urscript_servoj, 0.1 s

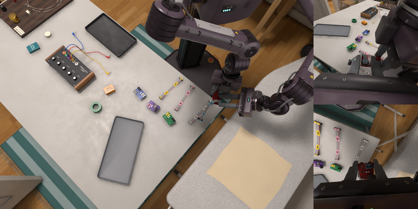R joints 122 30 -119 121 -71 8 26, 428 -129 164, 16 -9 -98, 50 87 0, 39. L joints 81 14 -86 69 -58 45 35, 472 -136 188, -43 -75 -50, -86 50 0, 26. Torso joints 685. Camera 697 -485 1022, -31 9 -95, 24 97 1
servoj([2.1299, 0.5253, -2.0726, 2.1101, -1.2382, 0.1436, 0.4623]) # right
rq_move(165) # right
servoj([1.4204, 0.2428, -1.5011, 1.2026, -1.0198, 0.7767, 0.6103]) # left
rq_move(196) # left
set_torso([0.685])

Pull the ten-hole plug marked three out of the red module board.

rq_move(255) # right
rq_move(255) # left
